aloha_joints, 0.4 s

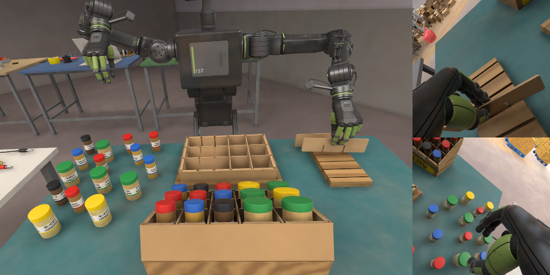R joints 13 109 17 126 100 -74 42, 365 -328 1119, 0 0 -100, 100 0 0, 44, tips 15 17 124, 23 76 126, 6 77 125, -10 40 66, -22 39 60. L joints 96 89 -106 112 68 -47 32, 441 426 880, 0 -1 -100, -100 0 0, 0, tips 15 -38 125, 24 -52 126, 6 -53 125, -10 -40 65, -21 -39 59. Torso joints 372. Base. Camera 1116 46 1317, -85 -7 -51, -4 100 -7
[1.673, 1.558, -1.857, 1.954, 1.180, -0.820, 0.556, 0.00, 0.015, -0.038, 0.125, 0.024, -0.052, 0.126, 0.006, -0.053, 0.125, -0.010, -0.040, 0.065, -0.021, -0.039, 0.059, 0.229, 1.910, 0.304, 2.201, 1.751, -1.284, 0.725, 0.46, 0.015, 0.017, 0.124, 0.023, 0.076, 0.126, 0.006, 0.077, 0.125, -0.010, 0.040, 0.066, -0.022, 0.039, 0.060, 0.372, 0.000, 0.000, 0.000]

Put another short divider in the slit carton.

[1.709, 1.506, -1.790, 2.018, 1.318, -0.881, 0.390, 0.00, 0.016, -0.049, 0.121, 0.023, -0.047, 0.124, 0.006, -0.049, 0.123, -0.010, -0.040, 0.061, -0.020, -0.039, 0.054, 0.231, 1.898, 0.292, 2.212, 1.734, -1.282, 0.732, 0.46, 0.015, 0.018, 0.124, 0.023, 0.076, 0.126, 0.006, 0.077, 0.125, -0.010, 0.040, 0.065, -0.021, 0.039, 0.060, 0.377, 0.000, 0.000, 0.000]
